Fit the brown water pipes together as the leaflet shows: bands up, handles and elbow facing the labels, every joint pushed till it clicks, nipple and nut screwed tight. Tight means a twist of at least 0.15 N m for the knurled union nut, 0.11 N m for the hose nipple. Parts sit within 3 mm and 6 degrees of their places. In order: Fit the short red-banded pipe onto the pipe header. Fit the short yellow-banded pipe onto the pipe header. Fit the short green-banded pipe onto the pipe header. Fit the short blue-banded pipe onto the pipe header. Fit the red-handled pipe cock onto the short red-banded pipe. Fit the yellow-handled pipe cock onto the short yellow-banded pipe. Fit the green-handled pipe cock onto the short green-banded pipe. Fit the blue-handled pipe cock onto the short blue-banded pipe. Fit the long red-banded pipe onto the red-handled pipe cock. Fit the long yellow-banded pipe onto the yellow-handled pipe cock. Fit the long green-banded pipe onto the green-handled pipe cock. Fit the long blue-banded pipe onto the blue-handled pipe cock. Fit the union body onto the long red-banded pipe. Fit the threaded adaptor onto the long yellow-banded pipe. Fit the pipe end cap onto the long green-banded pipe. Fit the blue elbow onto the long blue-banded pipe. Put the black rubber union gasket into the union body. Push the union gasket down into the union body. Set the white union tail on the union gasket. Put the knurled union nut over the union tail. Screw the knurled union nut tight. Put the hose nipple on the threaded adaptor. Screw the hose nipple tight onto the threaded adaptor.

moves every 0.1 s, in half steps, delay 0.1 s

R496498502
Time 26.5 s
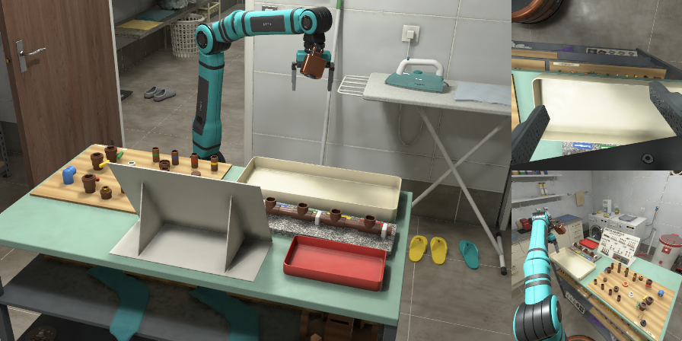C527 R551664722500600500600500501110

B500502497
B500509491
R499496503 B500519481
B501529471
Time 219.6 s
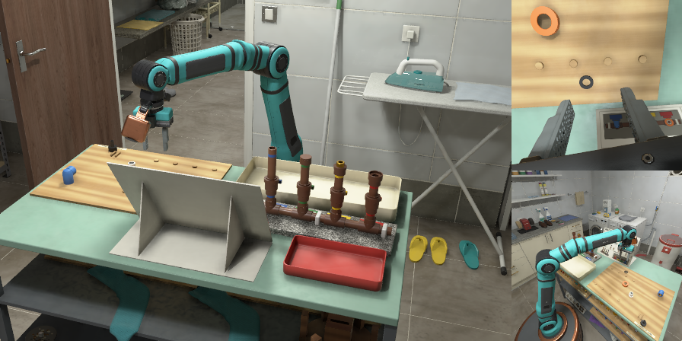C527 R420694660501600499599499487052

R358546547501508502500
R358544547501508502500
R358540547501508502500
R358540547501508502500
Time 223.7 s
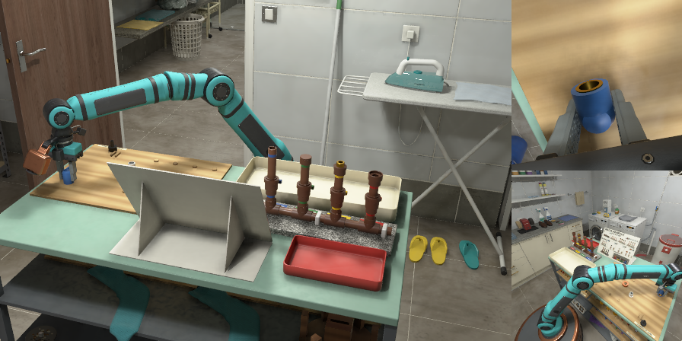C527 R346732682500600500596500471033

R534438491
R561426482
R593424471
R617432464
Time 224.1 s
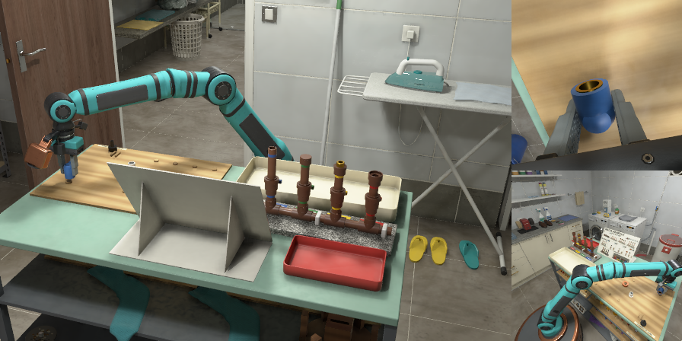C527 R351723681500600500596500471033

R630442459500502500500
R634448459
R636448458
R636450458
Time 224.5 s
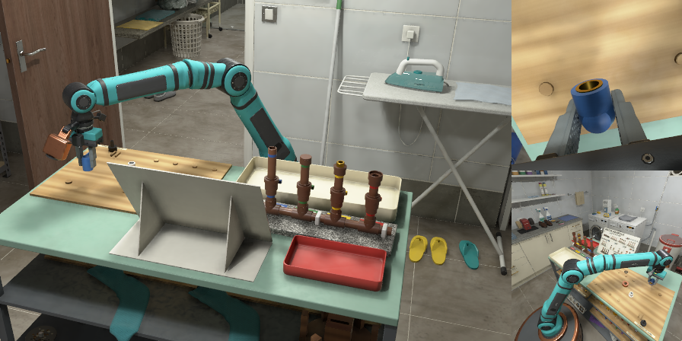C527 R371714675500600500596500470033

R636450458
R636450458
R636450458
R635450461500502500500
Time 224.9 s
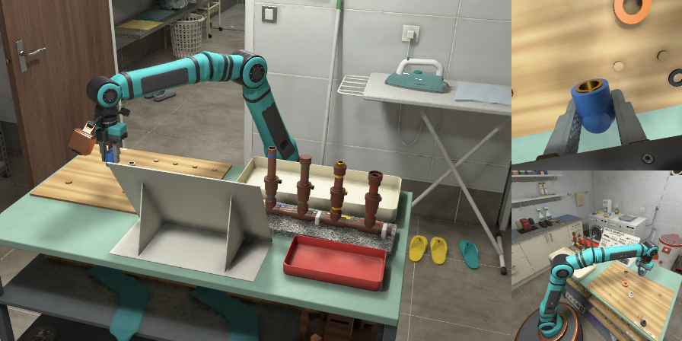C527 R392707668500600500595500470033

R635450461
R635450461
R634452459
R634450459
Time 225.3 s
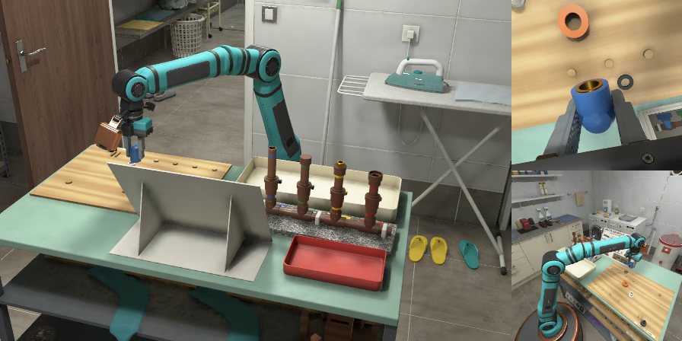C527 R414699661499600500595501469033

R634450459
R635450461499502498500
R635452461
R635452461
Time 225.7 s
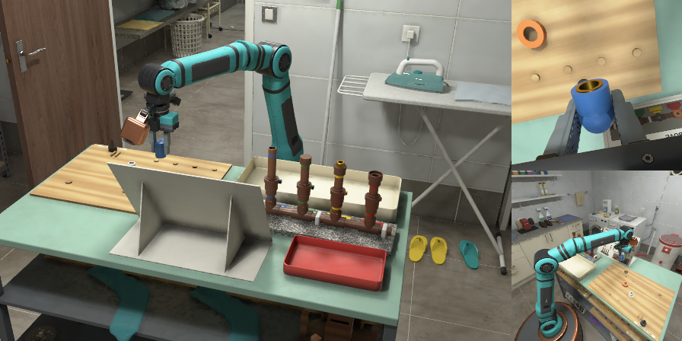C527 R435692655499600500595501469033

R634452459
R633450460
R633450462
R633450462
